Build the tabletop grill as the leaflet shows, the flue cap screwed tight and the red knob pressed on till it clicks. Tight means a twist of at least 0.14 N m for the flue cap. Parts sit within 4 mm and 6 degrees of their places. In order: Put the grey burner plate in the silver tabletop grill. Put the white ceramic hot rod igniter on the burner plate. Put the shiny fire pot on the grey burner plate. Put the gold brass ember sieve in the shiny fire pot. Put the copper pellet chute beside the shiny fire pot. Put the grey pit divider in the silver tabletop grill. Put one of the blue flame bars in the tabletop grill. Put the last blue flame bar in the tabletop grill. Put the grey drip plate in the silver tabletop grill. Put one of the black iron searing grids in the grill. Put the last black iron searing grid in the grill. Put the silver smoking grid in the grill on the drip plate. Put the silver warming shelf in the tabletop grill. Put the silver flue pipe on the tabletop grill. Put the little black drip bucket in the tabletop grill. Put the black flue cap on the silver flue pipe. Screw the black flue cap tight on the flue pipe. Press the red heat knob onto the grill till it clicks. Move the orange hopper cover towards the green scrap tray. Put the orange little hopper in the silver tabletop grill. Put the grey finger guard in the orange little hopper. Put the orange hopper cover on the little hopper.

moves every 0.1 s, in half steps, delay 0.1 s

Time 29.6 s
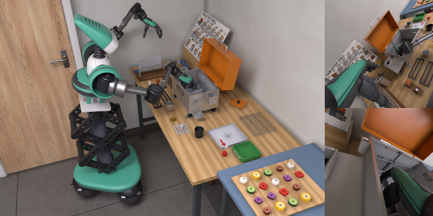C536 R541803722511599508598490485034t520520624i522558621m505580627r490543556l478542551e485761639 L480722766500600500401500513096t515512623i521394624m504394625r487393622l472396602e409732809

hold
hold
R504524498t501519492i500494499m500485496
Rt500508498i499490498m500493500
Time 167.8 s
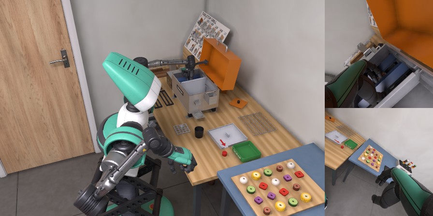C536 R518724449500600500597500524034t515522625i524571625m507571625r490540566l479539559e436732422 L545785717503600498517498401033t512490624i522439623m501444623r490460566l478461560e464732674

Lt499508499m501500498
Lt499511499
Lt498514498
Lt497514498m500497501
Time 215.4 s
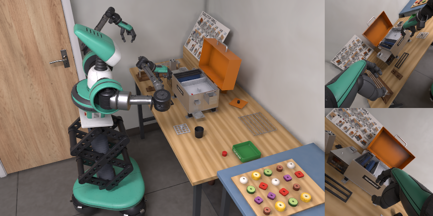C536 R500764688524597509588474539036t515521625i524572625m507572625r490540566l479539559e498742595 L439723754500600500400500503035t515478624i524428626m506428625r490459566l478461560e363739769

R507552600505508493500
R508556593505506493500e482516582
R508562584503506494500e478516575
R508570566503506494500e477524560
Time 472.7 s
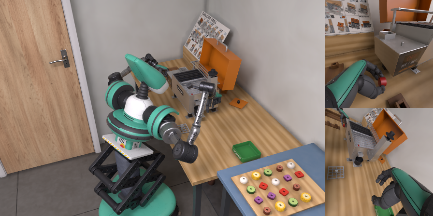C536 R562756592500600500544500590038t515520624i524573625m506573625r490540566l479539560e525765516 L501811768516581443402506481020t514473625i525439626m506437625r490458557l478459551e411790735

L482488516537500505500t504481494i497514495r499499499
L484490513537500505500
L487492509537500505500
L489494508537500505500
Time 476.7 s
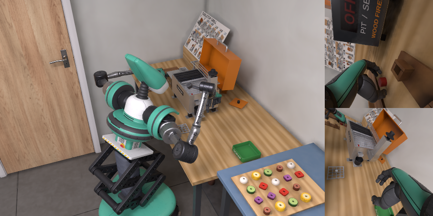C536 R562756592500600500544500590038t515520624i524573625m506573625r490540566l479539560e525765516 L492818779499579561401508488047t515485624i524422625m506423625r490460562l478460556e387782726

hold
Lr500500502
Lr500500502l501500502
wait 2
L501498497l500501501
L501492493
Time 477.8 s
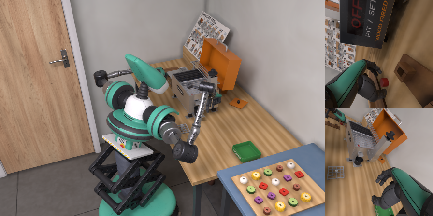C536 R562756592500600500544500590038t515520624i524573625m506573625r490540566l479539560e525765516 L492814777498582557401507487046t515484624i524423626m506422625r490460566l478461559e387781726

L500478509465500498500e520496512
L499478512463500499500
L499480512463500499500
L498482510461500498500
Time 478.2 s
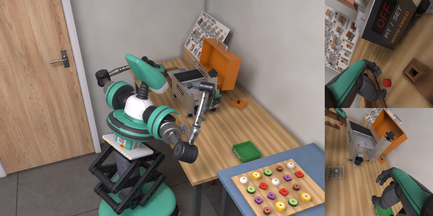C536 R563756592500600500544500590038t515520624i524573625m506573625r490540566l479539560e525765516 L491811778499593538401504486046t515484624i524423626m506422625r490460566l478461559e390781728

L498480510461500498500
L498480513463500499500
L499484512468500499500
L500488509474500498500
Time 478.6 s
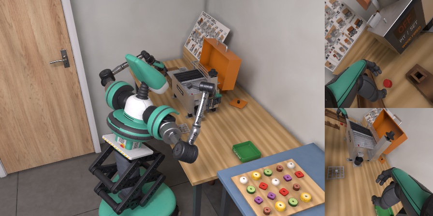C536 R562756592500600500544500590038t515520624i524573625m506573625r490540566l479539560e525765516 L491807780500599511401502485046t515484624i524423626m506422625r490460566l478461559e397782731

L500492504484500499500
hold
L500498500498500501500
hold
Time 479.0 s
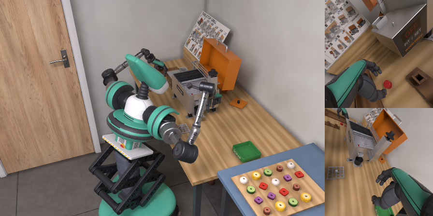C536 R562756592500600500544500590038t515520624i524573625m506573625r490540566l479539560e525765516 L491806780500600501401501486046t515484624i524423626m506422625r490460566l478461559e401783733

hold
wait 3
L497520499499498498500
L496538500
L496542502
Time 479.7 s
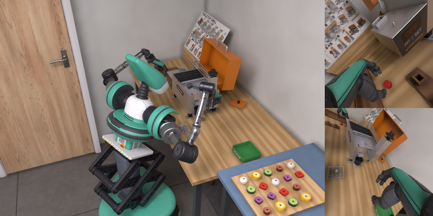C536 R563756592500600500544500590038t515520624i524573625m506573625r490540566l479539560e525765516 L491809780501600500401501485046t515484624i524423626m506422625r490460566l478461559e400783733

L498536501
L500532500
L500528500
L500516500
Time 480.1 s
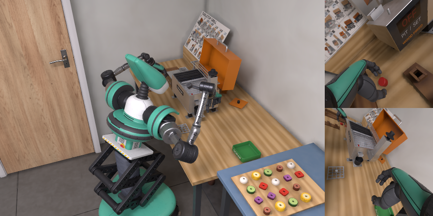C536 R563756592500600500544500590038t515520624i524573625m506573625r490540566l479539560e525765516 L491816780501600500401501485046t515484624i524423626m506422625r490460566l478461559e399785732

hold
L500498500502498499500
hold
L500500500500500500500
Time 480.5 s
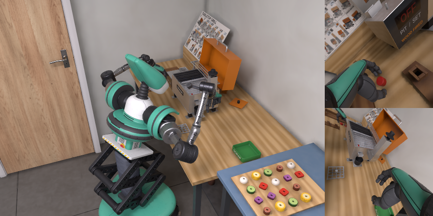C536 R563756592500600500544500590038t515520624i524573625m506573625r490540566l479539560e525765516 L491818781501600501401501484046t515484624i524423626m506422625r490460566l478461559e398785732

hold
hold
Lt500497500i500503500m500502501
L499498498t500495500i500506500m500504501
Lt500495500i500506500m500505500
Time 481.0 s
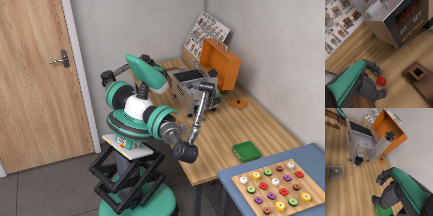C536 R562756592500600500544500590038t515520624i524573625m506573625r490540566l479539560e525765516 L491818781501600501401501484044t515482624i524424626m506423625r490460566l478461559e399785732

Lt500495500i500506500m500506500
Lt500496500i500506500m500506500
Lt500496500i500506500m500505500
Lt500496500i500506500m500506500
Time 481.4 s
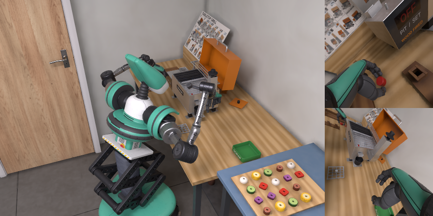C536 R562756592500600500544500590038t515520624i524573625m506573625r490540566l479539560e525765516 L491818780501600501401501484032t515477625i524431626m506429626r490460566l478461559e398785732

Lt500495500i500506500m500506500
Lt500495500i500506500m500505500
Lt500500499i500502500m500506500
Lt501491498i499505498m500504498
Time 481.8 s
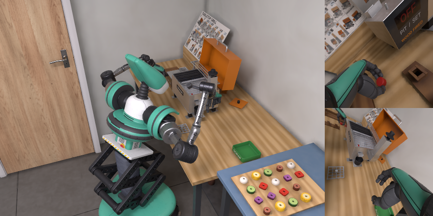C536 R562756592500600500544500590038t515520624i524573625m506573625r490540566l479539560e525765516 L491818780501600501401501484023t515474625i524437626m506436626r490460566l478461559e399785732

Lt502476492i498512495m500510495r500500497l501499498
Lt504462485i497518493m499515492
Lt505460482i497519492m499517491r500500497l501499497
Li496520492m499518491r500500497
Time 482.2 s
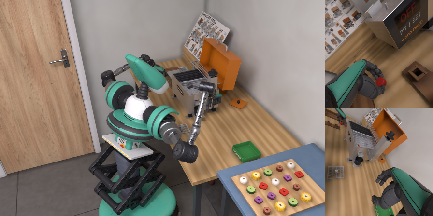C536 R562756592500600500544500590038t515520624i524573625m506573625r490540566l479539560e525765516 L491818780501600501401501484019t515472624i525439625m506437625r490460564l479460557e399785732

Lt505462483r500500497l500500498
L500498500r500500497l500500498
L500486500r500500497l500500498
L500474500
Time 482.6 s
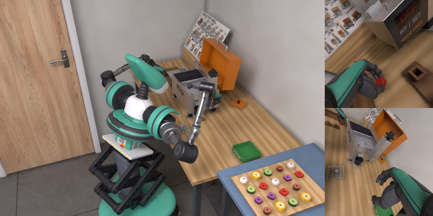C536 R562756592500600500544500590038t515520624i524573625m506573625r490540566l479539560e525765516 L491818780501600501401501484018t515471624i524438625m506437625r490460560l479460555e399785732

L500476500r500499497l500499498
hold
hold
Lr500499499l500499498
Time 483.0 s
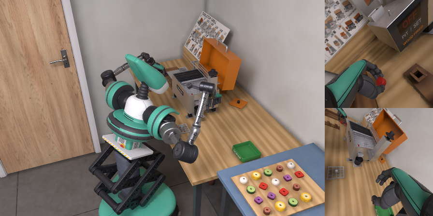C536 R562756592500600500544500590038t515520624i524573625m506573625r490540566l479539560e525765516 L491814780501600501401501484018t515471624i524438625m506437625r490459558l478459553e399784732

L500496500
L501480497
L503458494r499499499
L513436482
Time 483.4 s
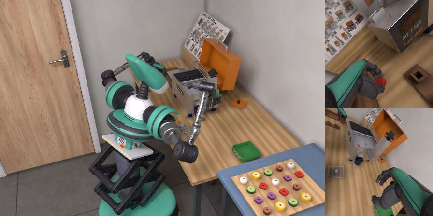C536 R562756593500600500544500590038t515520624i524573625m506573625r490540566l479539560e525765516 L491810780501600501401501484018t515471624i524438625m506437625r490458556l478458551e400784733

L521420471e520480508
L530416459498500501500e525476509
L534418453
L539424446
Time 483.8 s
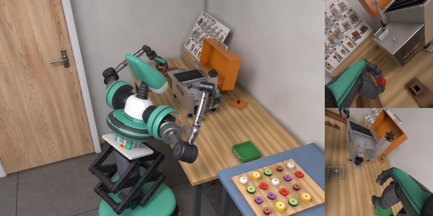C536 R562756592500600500544500590038t515520624i524573625m506573625r490540566l479539560e525765516 L496796774501600500401501484018t515471624i524438625m506437625r490458556l478458551e403780734

L541422445497500499500
L543422444
L543424444
L541430445498500501500
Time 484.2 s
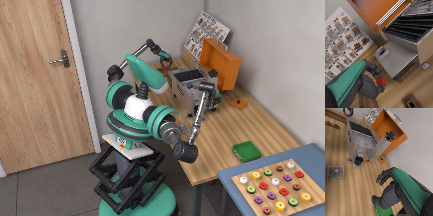C536 R562756592500600500544500590038t515520624i524573625m506573625r490540566l479539560e525765516 L504780762501600499401501484018t515471624i524438625m506437625r490458556l478458551e412777736

L537440449
L531460456497500499500
L526482464
L520510474
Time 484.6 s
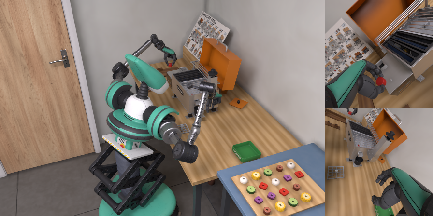C536 R563756592500600500544500590038t515520624i524573625m506573625r490540566l479539560e525765516 L512769752501600498401501484018t515471624i524438625m506437625r490458556l478458551e421772737

L515528481e496506500
L508538489
L503534496
L500522500
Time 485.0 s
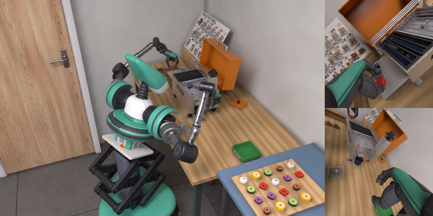C536 R563756592500600500544500590038t515520624i524573625m506573625r490540566l479539560e525765516 L514775749501600498401501484018t515471624i524438625m506437625r490458556l478458551e421773737

hold
hold
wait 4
L500506500499502503500
L500512500
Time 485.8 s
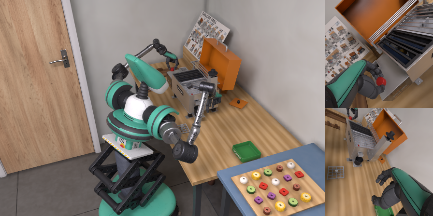C536 R563756592500600500544500590038t515520624i524573625m506573625r490540566l479539560e525765516 L514777749501600498401501484018t515471624i524438625m506437625r490458556l478458551e420775737

L501516502
L501514502
L500514500
L499514498
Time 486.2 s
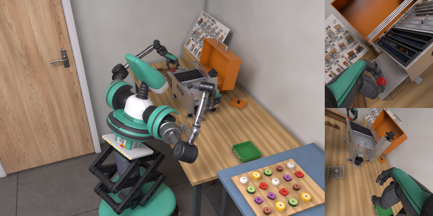C536 R563756592500600500544500590038t515520624i524573625m506573625r490540566l479539560e525765516 L515779749500600497401500485018t515471624i524438625m506437625r490458556l478458551e420776737

hold
hold
hold
Lt506463483i496521491r500499500
hold
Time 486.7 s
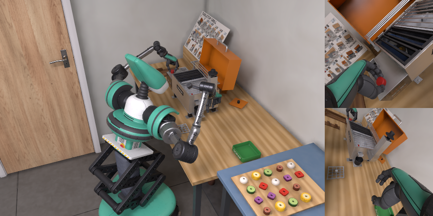C536 R563756592500600500544500590038t515520624i524573625m506573625r490540566l479539560e525765516 L515781749500600497401500485018t515471624i524438625m506437625r490458556l478458551e419777737

hold
hold
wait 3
L499504498
L499510498
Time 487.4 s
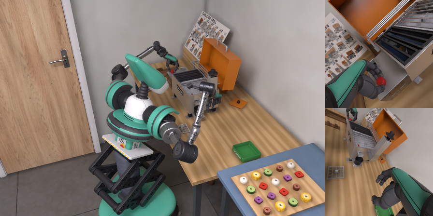C536 R563756592500600500544500590038t515520624i524573625m506573625r490540566l479539560e525765516 L515781749500600497401500485018t515471624i525438625m506437625r490457556l478458551e419777737

L499514498
L499512498
L499512498
hold
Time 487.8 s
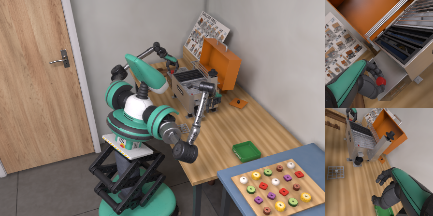C536 R562756592500600500544500590038t515520624i524573625m506573625r490540566l479539560e525765516 L515783749501600498401501485018t515471624i525438625m506437625r490457556l478458551e419777737

hold
L499502498
L499496498
L499496498
hold
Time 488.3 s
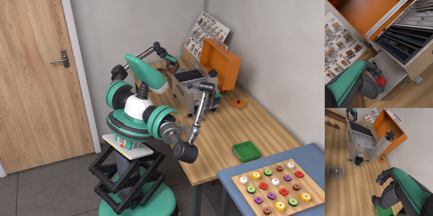C536 R563756593500600500544500590038t515520624i524573625m506573625r490540566l479539560e525765516 L515783749500600497401500485018t515471624i525438625m506438625r490457556l478458551e419777737

hold
Lt503480493i497511496m500509496
L499500498t500501500i500501500m500501500
Li500499500m500499500
Lt500501500i500499500m500499500
Lt500501500i500498500m500498500
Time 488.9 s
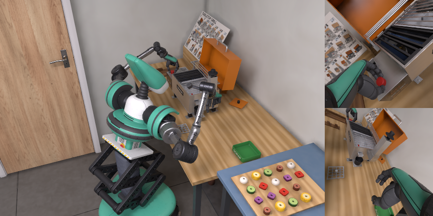C536 R563756592500600500544500590038t515520624i524573625m506573625r490540566l479539560e525765516 L515783749500600497401500485022t515474624i525437626m505436625r490457556l478458551e419777737

L499498498t500502500i500498500m500498500
L499490498t501507500i500491500m500491500r500502503l500501503
L500482500t501507500i499489499m501488499r500503504
L500474500i499492500m501492500r500502506l501502506
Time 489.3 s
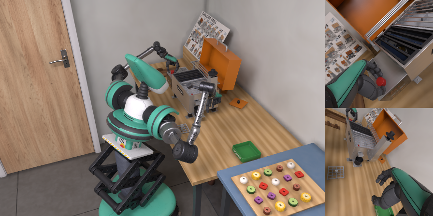C536 R562756592500600500544500590038t515520624i524573625m506573625r490540566l479539560e525765516 L515782749500600497401500485032t515478624i525431626m505430625r490458558l478459552e419777737

L500466500t500502500m501498500r500500504l500501504
L500452500r500500503l500500503
L500444500i500501500r500500502l500500502
L500460500r500500502
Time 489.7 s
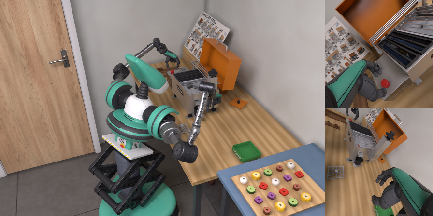C536 R562756592500600500544500590038t515520624i524573625m506573625r490540566l479539560e525765516 L515773749500600497401500485041t515481624i524425626m507425625r490459563l478460557e422774737

Lr500500502
Lr500500502l501500501
hold
hold
